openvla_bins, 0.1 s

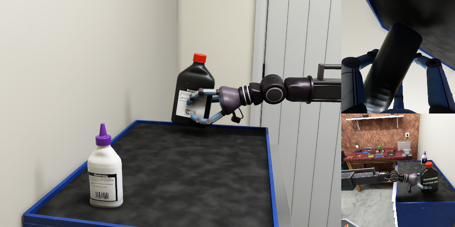R 71 -17 1146, -94 22 27, -21 24 -95, 54, tips 0 -51 147, 24 14 145, -21 15 145. Camera 357, 0 -97 -25

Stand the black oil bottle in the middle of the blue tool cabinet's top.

126 131 115 128 125 128 71 128 128 128 128 128 128 128 128 128
